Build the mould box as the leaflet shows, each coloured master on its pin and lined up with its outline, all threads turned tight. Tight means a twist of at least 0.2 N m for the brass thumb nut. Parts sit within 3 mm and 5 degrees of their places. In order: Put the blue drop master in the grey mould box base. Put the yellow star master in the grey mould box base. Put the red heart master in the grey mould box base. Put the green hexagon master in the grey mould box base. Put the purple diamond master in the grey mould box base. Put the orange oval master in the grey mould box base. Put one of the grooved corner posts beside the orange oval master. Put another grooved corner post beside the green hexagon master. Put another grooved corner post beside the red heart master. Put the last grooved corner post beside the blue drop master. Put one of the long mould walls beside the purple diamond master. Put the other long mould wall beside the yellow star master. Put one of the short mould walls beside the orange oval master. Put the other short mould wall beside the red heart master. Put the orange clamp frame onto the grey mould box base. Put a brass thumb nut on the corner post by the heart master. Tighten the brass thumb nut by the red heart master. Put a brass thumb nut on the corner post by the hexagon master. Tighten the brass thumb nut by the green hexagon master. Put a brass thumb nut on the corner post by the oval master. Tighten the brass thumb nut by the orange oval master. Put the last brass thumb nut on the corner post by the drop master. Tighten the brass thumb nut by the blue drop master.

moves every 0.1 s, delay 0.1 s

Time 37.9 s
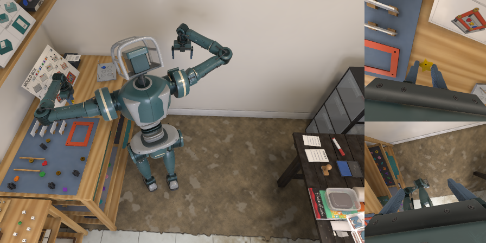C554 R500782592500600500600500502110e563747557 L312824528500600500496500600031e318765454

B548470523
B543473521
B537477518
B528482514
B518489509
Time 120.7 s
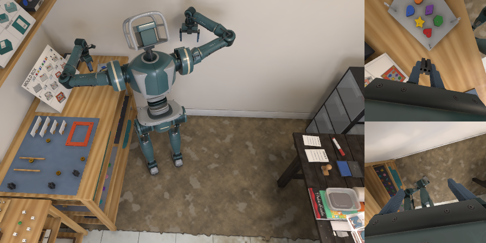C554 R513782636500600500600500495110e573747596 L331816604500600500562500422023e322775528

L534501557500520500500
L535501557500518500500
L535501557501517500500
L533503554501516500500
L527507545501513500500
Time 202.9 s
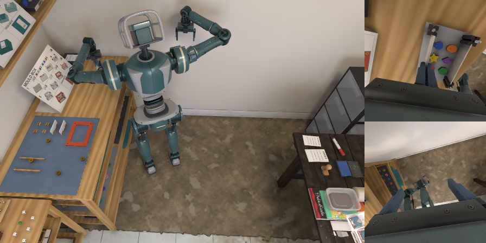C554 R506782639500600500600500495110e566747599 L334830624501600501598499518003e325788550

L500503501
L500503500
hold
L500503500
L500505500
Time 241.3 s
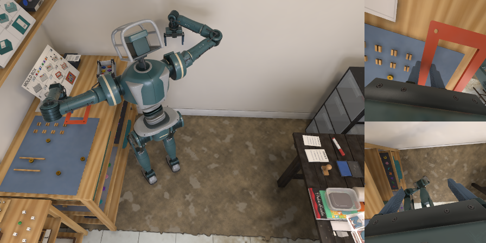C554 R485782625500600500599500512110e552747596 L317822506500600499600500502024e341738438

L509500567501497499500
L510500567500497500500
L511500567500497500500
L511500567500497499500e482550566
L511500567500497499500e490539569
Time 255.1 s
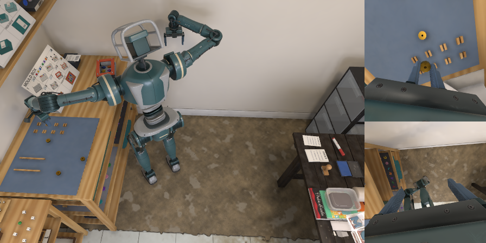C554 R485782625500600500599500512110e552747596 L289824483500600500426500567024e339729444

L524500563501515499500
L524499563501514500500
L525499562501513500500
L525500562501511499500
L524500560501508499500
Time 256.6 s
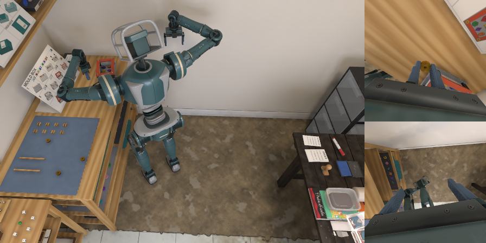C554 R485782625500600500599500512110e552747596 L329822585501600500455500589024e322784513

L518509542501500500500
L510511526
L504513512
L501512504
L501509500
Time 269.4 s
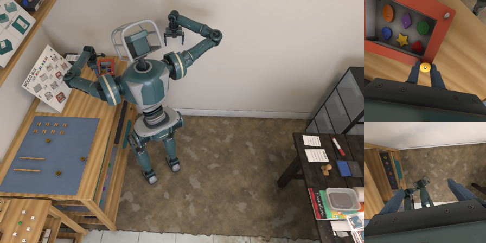C554 R485782625500600500599500512110e552747596 L337834605501600501527500404026e328776530

L499498500500533500500
L499498500500547500500
L499498500500553500500
L499498500500554501500
L499498500500554501500
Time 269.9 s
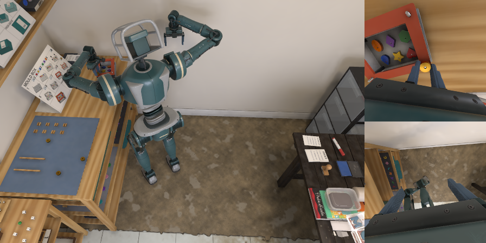C554 R485782625500600500599500512110e552747596 L337834605501600500458501409026e327775530

L499498500500554500500
L499498500500554500500
L499498501500551501510
L499498501500531501505
L500499500500510500500
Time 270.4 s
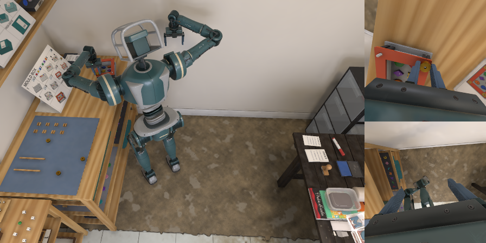C554 R485782625500600500599500512110e552747596 L337834605501600501401501488029e327773531

hold
L500501499500499500500
hold
L500500500500495500500
L500500500500476500500
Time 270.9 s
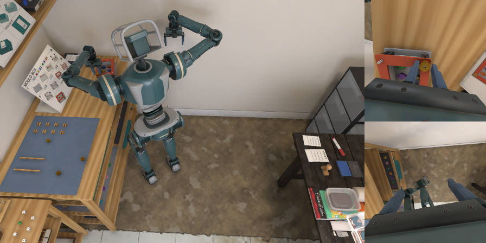C554 R485782625500600500599500512110e552747596 L337833605501600501400501496031e327773531

L500500500500456500500
L501500500500448500500
L501500500500446500500
L500500500500445500500
L500500500500445500500
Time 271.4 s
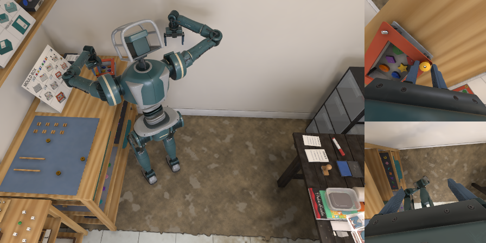C554 R485782625500600500599500512110e552747596 L337833605500600500430500428031e327774531

L500500500501446500500
L500500500501446500500
L500500500500446500500
L500500500500446500500
L500500500500445500500
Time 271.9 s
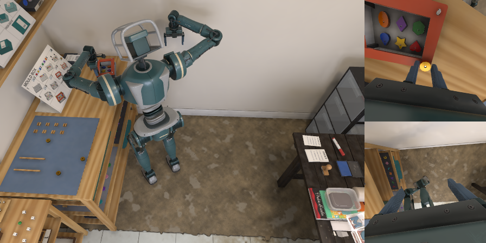C554 R485782625500600500599500512110e552747596 L337833605500600500527500404031e328776531

L500500500501445500500
L500500500501446500500
L500501500500446500500
L500500500500446500500
L500500500500445500500e503509500
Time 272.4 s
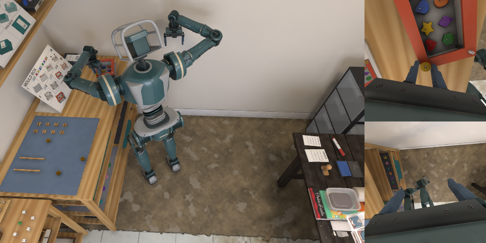C554 R485782625500600500599500512110e552747596 L337833605500600500597500474031e328778530

L500500500500445500500
L500501500500446500500
L500500500500446500500
L500500500500446500500
L501500500500446500500
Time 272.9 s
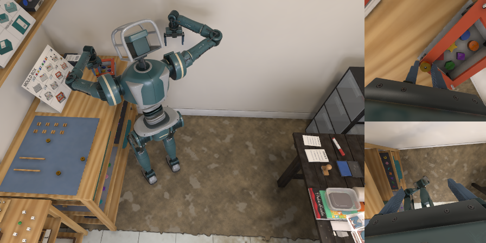C554 R485782625500600500599500512110e552747596 L337833605500600500571500570031e330782530

L501500500500445500500
L500500500500445500500
L500500500500446500500
L500500500500446500500
L500501500500446500500
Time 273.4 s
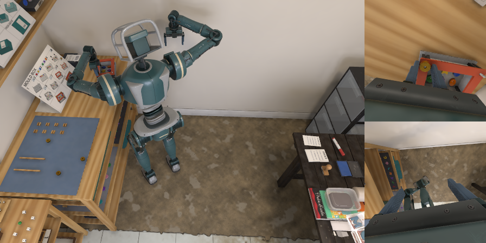C554 R485782625500600500599500512110e552747596 L337833605501600501475500597031e331785531

L500500500500446500500
L501500500500449500500
L500500500500468500500
L500500500
hold
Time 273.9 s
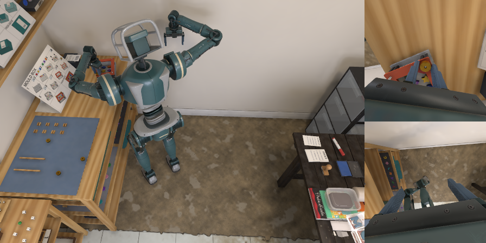C554 R485782625500600500599500512110e552747596 L337833605501600501409500542031e332788531

hold
L500500500500501500492
L500500500500506500500
L500500500500525500500
L500500500500544500500
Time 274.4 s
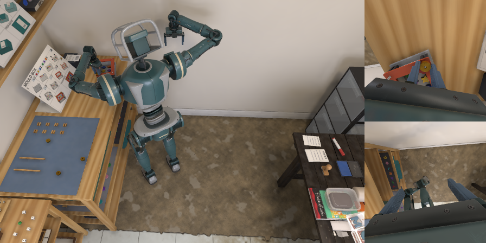C554 R485782625500600500599500512110e552747596 L337833605501600501410500544026e332788531

L500500500500553500495
L500500500500554500500
L500500500500554500500
L500500500500554500500
L499499500500555500500
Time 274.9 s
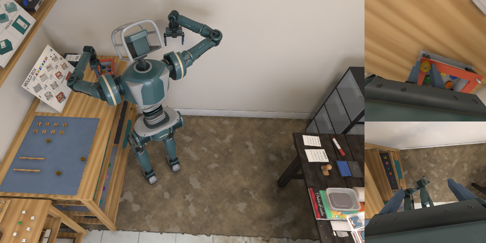C554 R485782625500600500599500512110e552747596 L337833605501600501483500599026e330785530

L499499500500555500500
L499499500500554501500
L499499500500554501500
L499499500500555500500
L499499500500555500500
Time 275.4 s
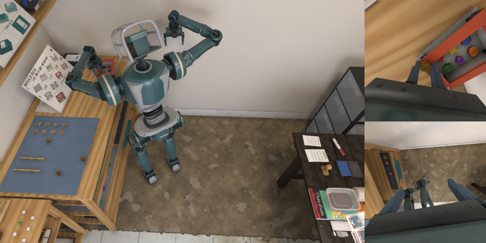C554 R485782625500600500599500512110e552747596 L337833605501600500577499564026e329781530

L499499500500554500500
L499499500500554500500
L499499500500554500500
L499499500500554500500
L499499500500555500500
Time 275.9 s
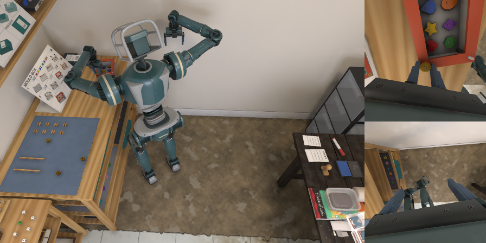C554 R485782625500600500599500512110e552747596 L337834605501600500594499467026e328779530

L499499500500555500500
L499499500500554500500
L499499500500554500500
L499499500500554500500
L499498500500554500500
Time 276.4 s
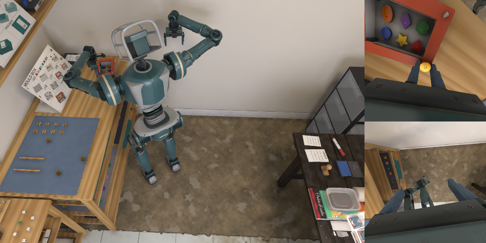C554 R485782625500600500599500512110e552747596 L337834605501600500519500402026e328776530

L499498500500554500500
L499498500500555501500
L499498500500555501500
L499498500500554500500
L499498500500554500500
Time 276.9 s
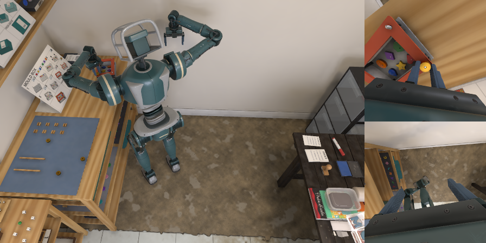C554 R485782625500600500599500512110e552747596 L337834605501600501425501434026e327774531

L499498500500551501510
L499498500500531501505
L499498500500505500500
L500500500500477500500
L501501500500456500500
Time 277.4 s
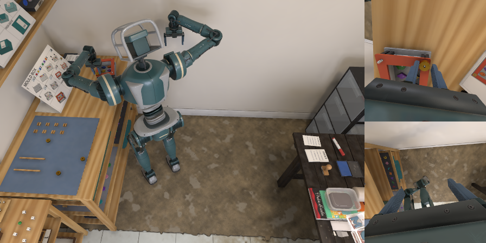C554 R485782625500600500599500512110e552747596 L337833605501600501400501494031e327773531

L501501500500447500500
L500500500500445500500
L500500500500445500500
L500500500500446500500
L500500500501446500500
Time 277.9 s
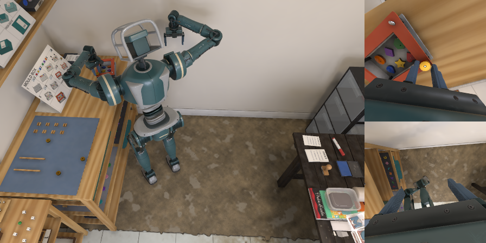C554 R485782625500600500599500512110e552747596 L337833605500600500447500415031e328775531

L500500500501446500500
L500500500500446499500
L501500500500445499500
L500500500500445500500
L500500500500446501500
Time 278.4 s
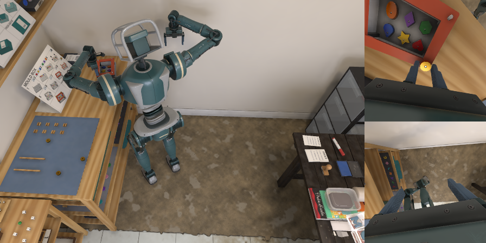C554 R485782625500600500599500512110e552747596 L337833605501600500546500411031e328777531

L500500500500446500500
L500501500500446500500
L500500500500446500500
L500500500500445500500
L500500500500445500500
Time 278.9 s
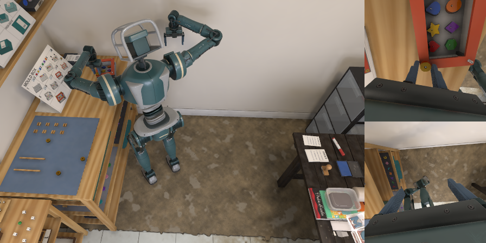C554 R485782625500600500599500512110e552747596 L337833605501600500600499495031e328779531

L500500500500446500500
L500500500500446500500e503509500
L501500500500446500500
L501501499500446500500
L500500500500445501500
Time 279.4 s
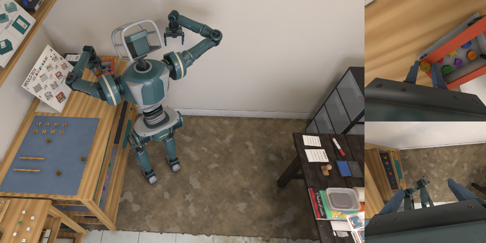C554 R485782625500600500599500512110e552747596 L337833605501600500555499583031e330782530

L500500500500445501500
L500500500500446500500
L500500500500446500500
L500501500500446500500
L500500500500446500500
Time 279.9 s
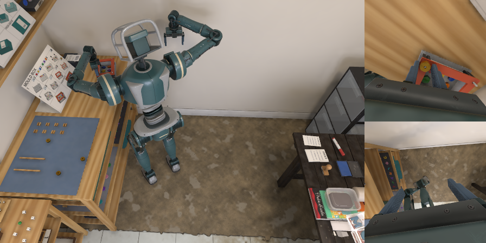C554 R485782625500600500599500512110e552747596 L337833605500600500456500590031e331785531

L500500500500449500500
L501500500500468500500
hold
L500500500
hold
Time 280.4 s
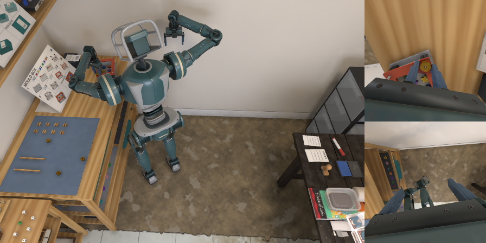C554 R485782625500600500599500512110e552747596 L337833605500600500409500541031e332788531

L500500500500500500492
L500500500500501500500
L500500500500506500500
L500500500500525500497
L500500500500544500500
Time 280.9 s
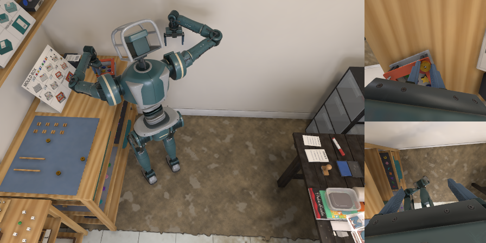C554 R485782625500600500599500512110e552747596 L337833605500600500410500544025e332788531

L500500500500552500500
L500500500500554500500
L500500500500555500500
L500499500500555500500
L500499500500554500500
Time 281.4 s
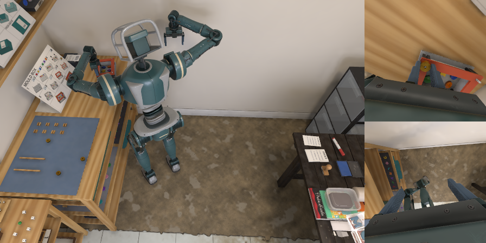C554 R485782625500600500599500512110e552747596 L337833605500600501484499599025e330784530

L499499500500554500500
L499499500500555500500
L500499500500555500500
L500499500500554500500
L499499500500554500500
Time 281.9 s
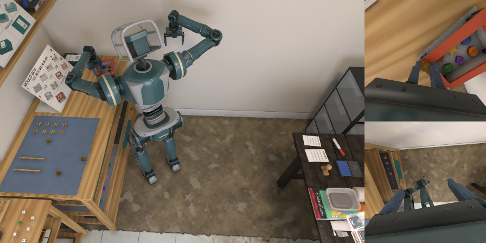C554 R485782625500600500599500512110e552747596 L337833605501600500577499564025e329781530

L499499500500554500500
L499499500500554501500
L499499500500555501500
L499499500500555500500
L499499500500554500500
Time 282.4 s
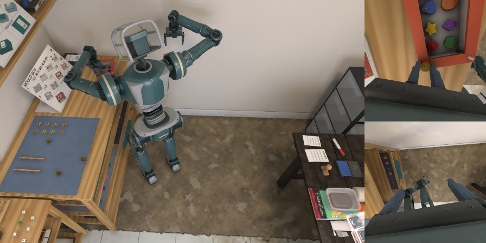C554 R485782625500600500599500512110e552747596 L337834605500600500594500466025e328778530

L499499500500554500500
L499499500500555500500
L499499500500554500500
L499499500500554500500
L499498500500555501500
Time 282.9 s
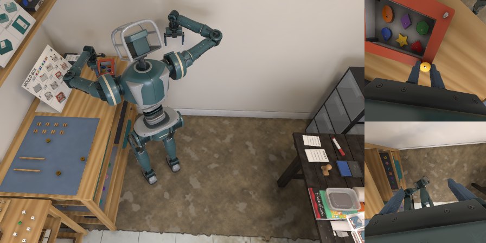C554 R485782625500600500599500512110e552747596 L337834605501600501519500402025e328776530

L499498500500555501500
L499498500500554500500
L499498500500554500500
L499498500500552501500
L499498500500539501500
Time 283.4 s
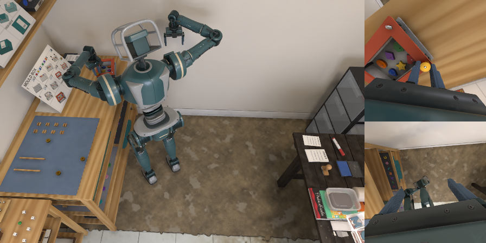C554 R485782625500600500599500512110e552747596 L337834605501600501425501434025e327774530

L499498500500525500500
L499498500500519500500
L499498500500518501500
L499498500500518501500
L499498500500516500506
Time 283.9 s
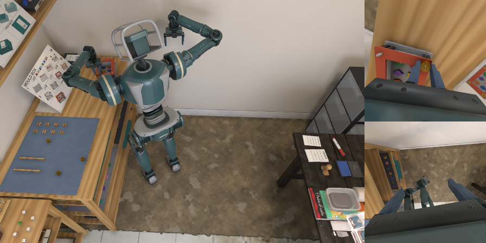C554 R485782625500600500599500512110e552747596 L337834605501600501402501482025e327773531

L499498500500509500500
L500500500500498500500
L500501500500476500500
L501501500500456500500
L501500500500447500500
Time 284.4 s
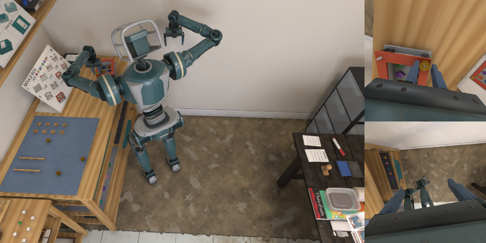C554 R485782625500600500599500512110e552747596 L337833605501600501402501481031e327773530

L500500500500446500500
L500500500500446500500
L500500500500445500500
L500500500500445500500
L500500500500446500500
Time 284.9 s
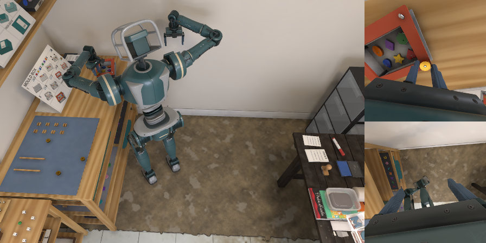C554 R485782625500600500599500512110e552747596 L337833605500600501466501406031e327775531

L500501500500446500500
L500500500500446500500
L500500500501446500500
L500500500501445500500
L500500500500445500500
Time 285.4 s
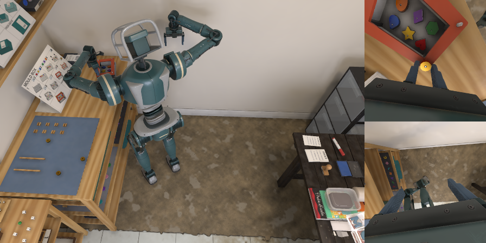C554 R485782625500600500599500512110e552747596 L337833605500600500563500422031e328777531

L501500500500446500500
L500500500500446500500
L500500500500445500500
L500500500500445500500
L500500500500446500500
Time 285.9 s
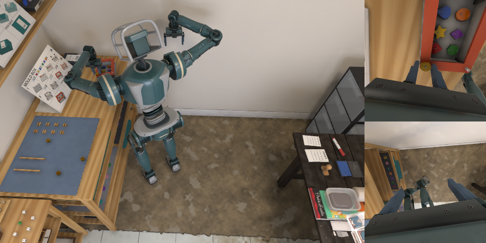C554 R485782625500600500599500512110e552747596 L337833605500600500599500516031e329779531

L500500500500446500500e503509500
L500500500500446500500
L501501500500446500500
L501500500500446500500
L500500500500446500500
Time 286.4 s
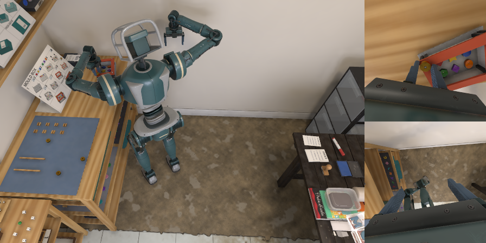C554 R485782625500600500599500512110e552747596 L337833605501600500537499593031e330783530

L500500500500449500500
L500500500500468500500
hold
hold
hold
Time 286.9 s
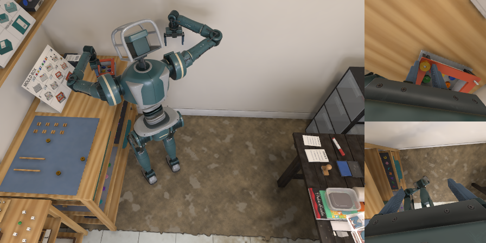C554 R485782625500600500599500512110e552747596 L337833605501600501469500595031e331785530

L500501500500501500490
L500500500500505500500
L500500500500523500500
L500500500500542500500
L500500500500550500493
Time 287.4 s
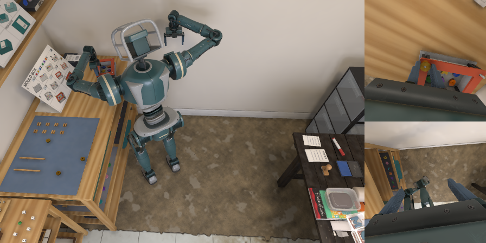C554 R485782625500600500599500512110e552747596 L337833605501600501493500600025e330784530

L499500500500552500504
L499500500500552500500
L499500500500551501500
L499500500500551501500
L499500500500552500500
